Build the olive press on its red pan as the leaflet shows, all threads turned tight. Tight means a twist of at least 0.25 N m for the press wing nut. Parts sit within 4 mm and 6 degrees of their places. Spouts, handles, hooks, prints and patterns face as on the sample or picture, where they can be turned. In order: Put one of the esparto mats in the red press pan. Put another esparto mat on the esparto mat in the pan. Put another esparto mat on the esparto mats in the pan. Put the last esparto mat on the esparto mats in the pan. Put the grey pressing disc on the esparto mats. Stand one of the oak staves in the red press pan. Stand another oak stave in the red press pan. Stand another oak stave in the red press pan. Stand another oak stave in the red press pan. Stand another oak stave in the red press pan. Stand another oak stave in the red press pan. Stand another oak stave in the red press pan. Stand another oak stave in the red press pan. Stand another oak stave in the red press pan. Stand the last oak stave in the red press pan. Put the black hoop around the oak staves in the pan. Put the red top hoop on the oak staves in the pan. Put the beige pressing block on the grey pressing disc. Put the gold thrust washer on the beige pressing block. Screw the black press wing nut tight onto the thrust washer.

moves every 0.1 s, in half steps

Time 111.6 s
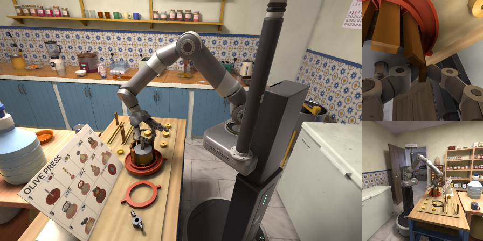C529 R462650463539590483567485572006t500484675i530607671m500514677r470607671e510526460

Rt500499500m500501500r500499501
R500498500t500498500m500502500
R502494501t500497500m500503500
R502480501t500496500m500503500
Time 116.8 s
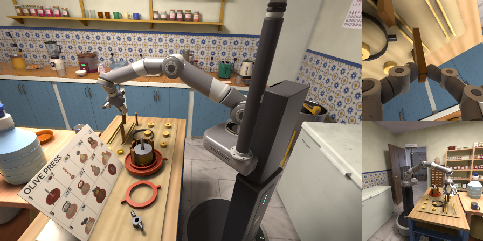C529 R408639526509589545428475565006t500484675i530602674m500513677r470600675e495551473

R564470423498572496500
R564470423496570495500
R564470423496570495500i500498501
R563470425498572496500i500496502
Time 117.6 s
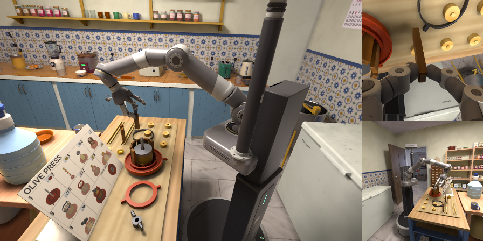C529 R437625492543590510524479595006t500484675i530598675m500513677r470599675e499539463

R566470424496572499500i500498500
R568470426496570499500
R569468427496570499500
R569470424496570499500i500499501
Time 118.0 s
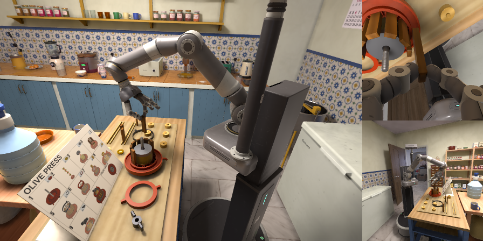C529 R452619474540590484569481570006t500484675i530596676m500513677r470599675e511525461

R569476424497570500500
R568488426497570500500
R562512434497562500500
R549534447499550502500
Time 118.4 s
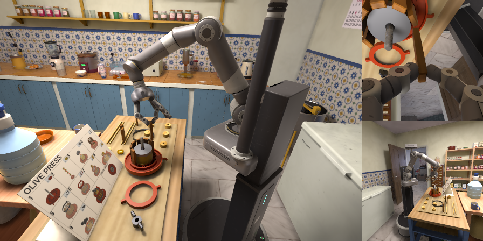C529 R465619459527590466594483529006t500484675i530595677m500513677r470599675e528512456

R527540470500530500500
R508534489498510499500
R500520500
R500506503
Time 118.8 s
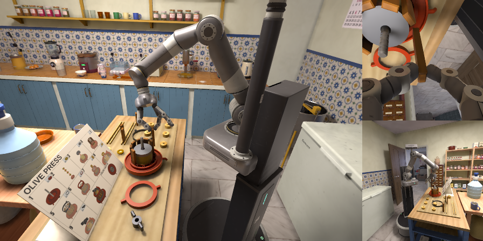C529 R467625456524590464596482520006t500484675i530595677m500513677r470599675e530510455

R503500500
hold
hold
hold
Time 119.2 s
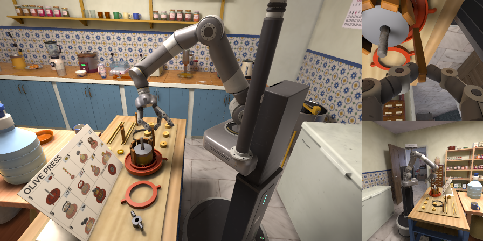C529 R467625456524590464596483520006t500484675i530595677m500513677r470599675e530510455

R501512498499502502500
R501528498498502503500
R503548500
R500558500
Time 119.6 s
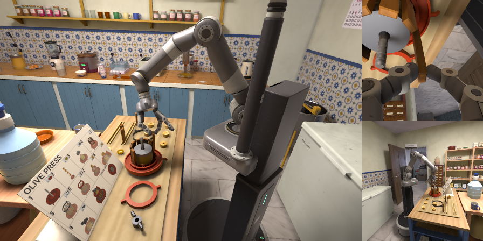C529 R468633456523590462597484520006t500484675i530595677m500513677r470599675e528512456

R500556500
R500548500
R500536500
R500528500
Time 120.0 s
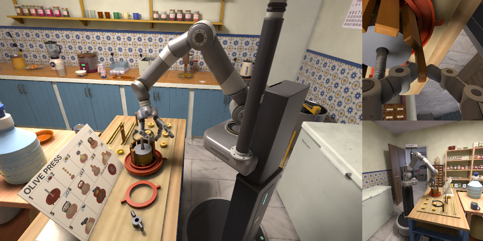C529 R467643455523590462597484520006t500484675i530595677m500513677r470599675e522516457

R502522501
R500518500
R500516500
R500516500
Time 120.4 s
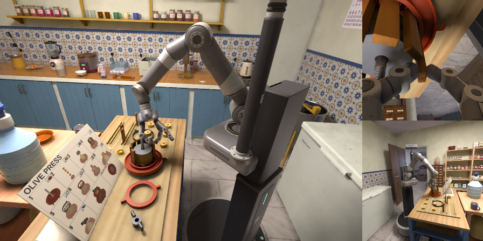C529 R467647455523590462597484520006t500484675i530595677m500513677r470599675e520517457

R502514501
R502512501
R501508498
hold
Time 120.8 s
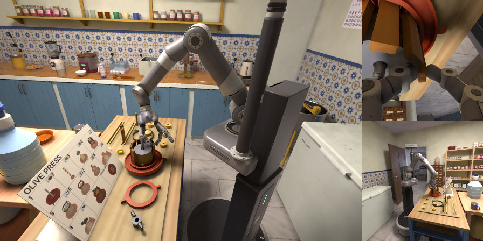C529 R467650455523590462597484520006t500484675i530595677m500513677r470599675e518518457

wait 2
Rt500508497m500489496
R500498500t500501500m500499500
R500496500t500498500m500501500
R500494500t500497500m500502500
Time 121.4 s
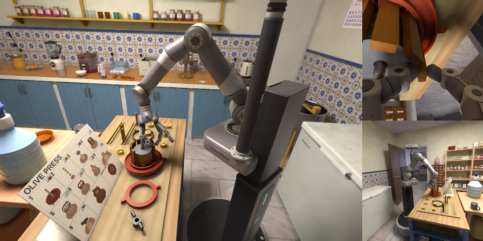C529 R467649455522590462597484520009t500482676i530595677m500515678r470599675e519518457

R500484500t500496499m500503499
R496472505
R480460520502502501500t500498500i500505497m500503500r500505497
R461458536500506503500t500497501i500517491m500504501r500514491
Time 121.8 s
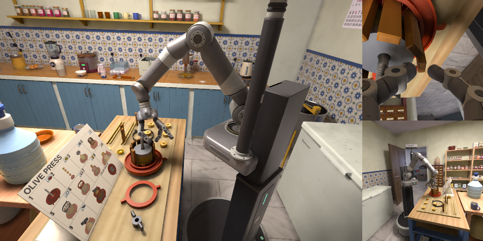C529 R466644457522590463597484519015t500479675i530596676m500518677r470600675e521517457

R442472552499508502500t500497501i500523486m500504501r500515491
R431492563499508502500i500521486r500515490
R426506567499508504500i500513489r500513490
R426512567501508506500i500508493r500508493
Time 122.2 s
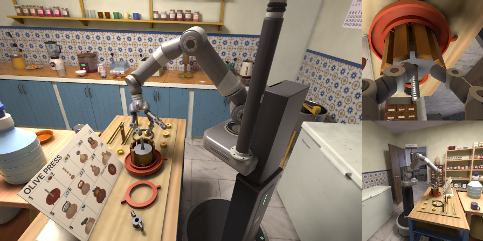C529 R451640470518590461598486513021t500477676i530619662m500521678r470618663e514523463

R427512565501510506500t500499500i500505496m500501500r500505495
R427514565499510504500r500505496
R426516567499508504500i500501499
R426516567501510506500r500505496
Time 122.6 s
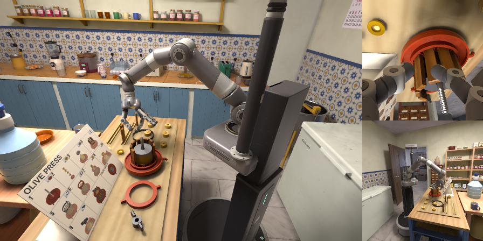C529 R434643485513591460599489507022t500476676i530624657m500522678r470621661e504536471

R427516565501510506500r500505496
R428516564501510506500i500501499r500503497
R432518562501508506500r500501499
R440520555501508506500r500501499
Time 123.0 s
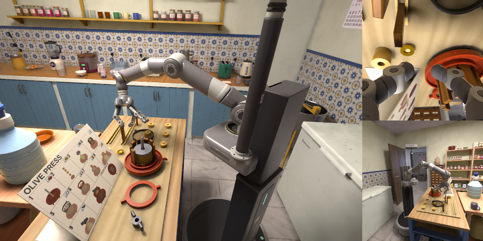C529 R420646497509591460600491501023t500476676i530624657m500522678r470623658e495554480

R457520538r500503497
R476518522500504503500r500503497
R488510509
hold
